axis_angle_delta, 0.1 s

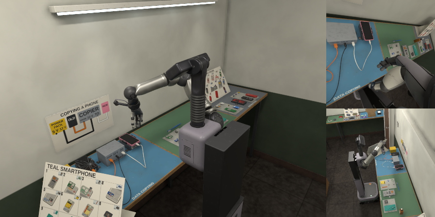R 395 95 315, -22 36 -91, 38 -82 -42, 44, tips 12 11 105, 20 67 106, 5 68 106, -8 33 55. Base. Camera -445 719 917, 63 -64 -44, -73 -68 -5

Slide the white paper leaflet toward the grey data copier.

position: 0.1 0.3 0.7; rotation: -0.30 -0.95 -0.09 3.3; gripper: 4.4; thumb: 0.0 0.0 0.0; index: 0.0 0.0 0.0; middle: 0.0 0.0 0.0; ring: 0.0 0.0 0.0
base: 0.0 0.0 0.0
